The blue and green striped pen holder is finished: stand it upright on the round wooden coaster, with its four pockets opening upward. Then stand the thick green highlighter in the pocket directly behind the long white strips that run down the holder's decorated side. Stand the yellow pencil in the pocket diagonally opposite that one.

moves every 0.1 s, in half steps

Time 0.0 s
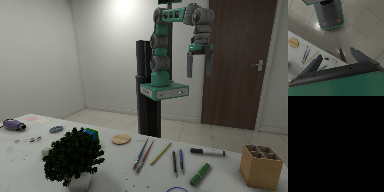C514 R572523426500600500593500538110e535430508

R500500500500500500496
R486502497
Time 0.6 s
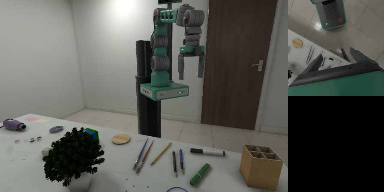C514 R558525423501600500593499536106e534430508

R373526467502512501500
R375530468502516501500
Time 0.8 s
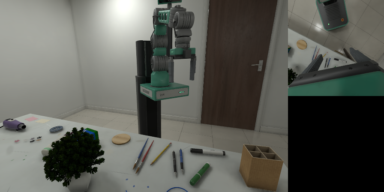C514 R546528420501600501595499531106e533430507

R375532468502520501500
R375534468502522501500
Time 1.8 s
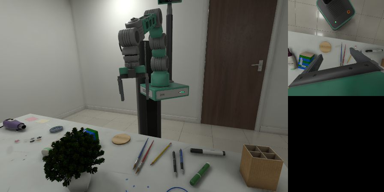C514 R488546406504600505600497497106e518439483

R380546468504524501500
R379548470504524501500
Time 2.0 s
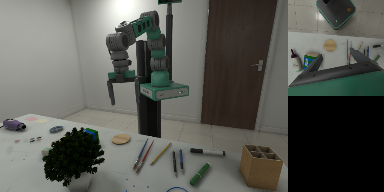C514 R476550403504600507599496489106e513444476

R379548470501524503500
R380550468501524503500
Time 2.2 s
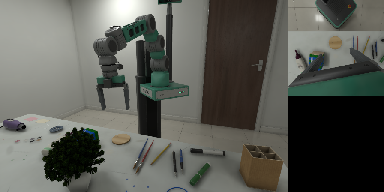C514 R465555400505600507598497481106e506450471

R380552468501526503500
R380554468504528501500
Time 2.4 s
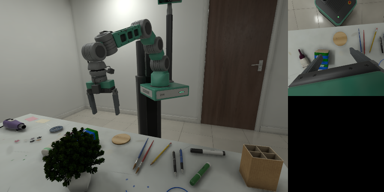C514 R454560398505600508596497473106e500457466

R379554470504530501500
R391552472504528501500
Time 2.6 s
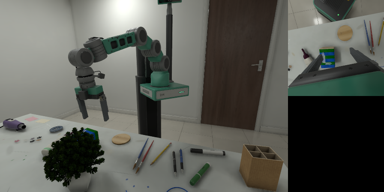C514 R442565395506599509593498463106e493468462

R403548474503528503500
R426538481503524503500
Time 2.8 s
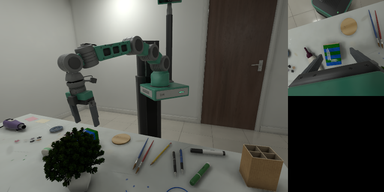C514 R433569393507599510589498455106e487480458

R448530485503520503500
R471518491501512503500
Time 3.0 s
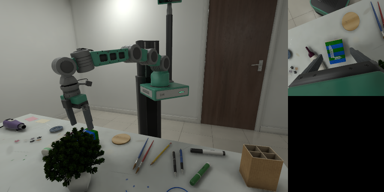C514 R429571392507599510587499450106e484491456

hold
hold
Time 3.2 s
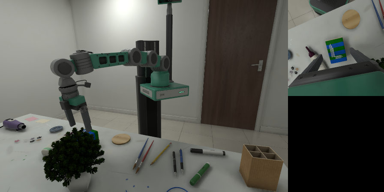C514 R428572392506599510586500449106e483495455

hold
hold
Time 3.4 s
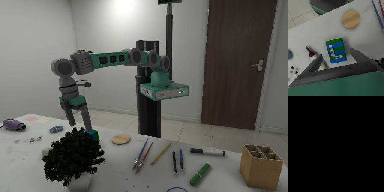C514 R428572392506599510586500449106e484495455

R501520498500500500490
R503542499
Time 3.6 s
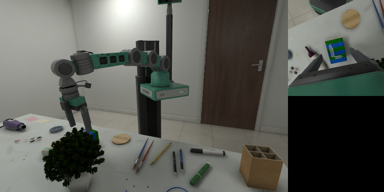C514 R428574392506599510586500449106e484495455

R502568501
R501574503
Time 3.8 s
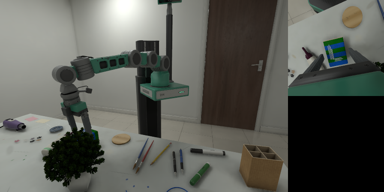C514 R428580392506599511586500449096e483498455

R500566504
R501548503
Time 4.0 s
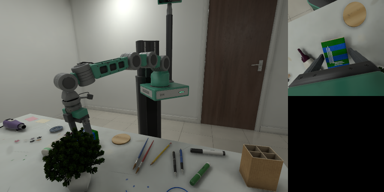C514 R429587392506599511586500449096e483501455

R500524500
R500514500500500500478
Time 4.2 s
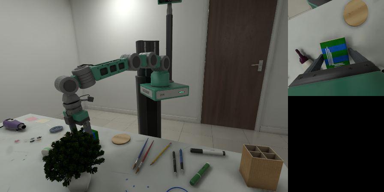C514 R429589392506599510586500449092e483502455

hold
R500504500
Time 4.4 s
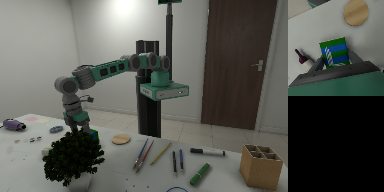C514 R429589392506599511586500449079e483503455

hold
hold
R502480501
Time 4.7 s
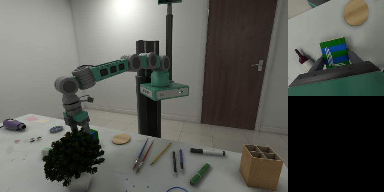C514 R429589392506599511586500449078e483503455

R506458500499502504500
R514440503493504512500
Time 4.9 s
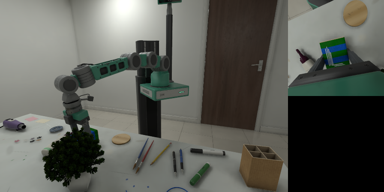C514 R429586392506599510586500449078e483499455

R524442509489506519500
R530446511485508524500
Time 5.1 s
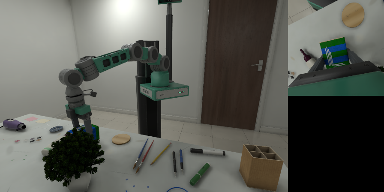C514 R431581393500600507585504447078e486485457

R536456513480510531500
R537466514473512537500
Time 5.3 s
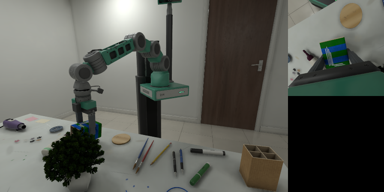C514 R434577394491600501582508444078e492472461

R545478517469514542500
R547482518467514543500
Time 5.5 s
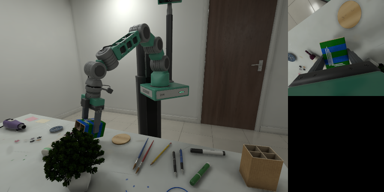C514 R438575395477597491578513439078e499461466

R551490519467514543500
R552494520465514542500
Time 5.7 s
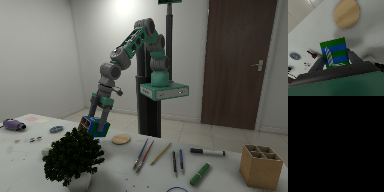C514 R443574397463591482573517434078e507454470

R554500520464512540500
R554504520462512539500
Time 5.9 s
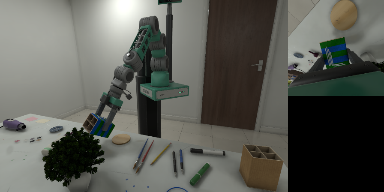C514 R448574399451583474568518429078e513451473

R554506520460510538500
R552508520460510538500
